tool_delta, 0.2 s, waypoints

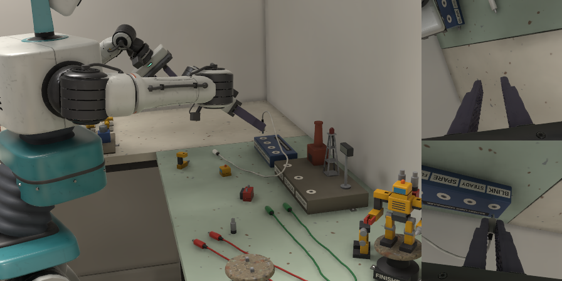R 120 468 1533, 73 63 26, -32 -1 95, 12. L -109 394 1641, 61 77 17, -78 63 -5, 31. Base. Camera 1348, -2 31 95, 100 5 0

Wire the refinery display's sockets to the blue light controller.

R501500501500500499488 L500500500 B500500500
